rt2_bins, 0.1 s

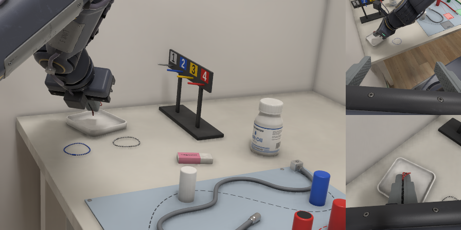R 502 235 49, 51 53 -68, 72 -69 0, 1. L 172 253 285, 69 -39 -60, -55 -83 -9, 110. Camera 66 -697 413, 52 78 -34, 84 -53 7

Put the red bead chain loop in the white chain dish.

0 128 129 124 128 128 128 255 128 128 128 128 128 128 0
